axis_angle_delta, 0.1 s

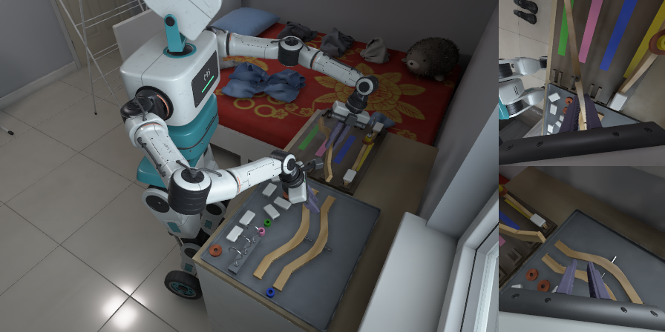R 545 -147 894, 41 24 -88, 24 -96 -15, 26. L 562 131 922, -30 -19 -93, 93 14 -33, 13. Base. Camera 553 -875 1772, -21 68 -70, 96 28 -2

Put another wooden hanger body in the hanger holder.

right position: 1.7 -2.2 -1.6; rotation: -0.24 0.50 -0.83 9.0
left position: 1.1 2.3 -0.6; rotation: 0.27 -0.60 -0.75 8.6; gripper: 0.0
base: 0.0 0.0 0.0
